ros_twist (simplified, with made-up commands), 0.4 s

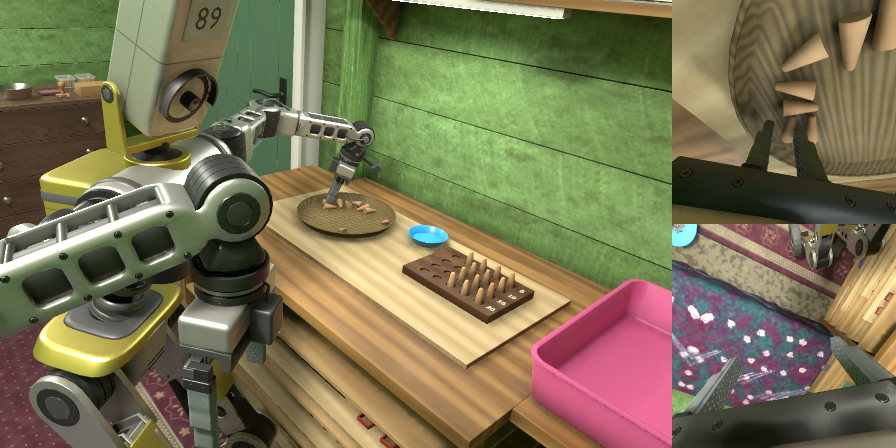R 318 -346 254, 0 0 -100, 0 100 0, 110. L 179 667 41, -35 -8 -93, 20 -98 0, 25. Base. Camera 487 -716 636, -18 88 -43, 97 23 6

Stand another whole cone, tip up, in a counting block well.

right_twist: {linear: {x: 0.000, y: 0.000, z: 0.000}, angular: {x: 0.00, y: 0.00, z: 0.00}}
right_gripper: {position: 0.110}
left_twist: {linear: {x: 0.002, y: -0.008, z: -0.016}, angular: {x: 0.00, y: 0.00, z: 0.00}}
left_gripper: {position: 0.025}
cmd_vel: {linear: {x: 0.000, y: 0.000}, angular: {z: 0.000}}
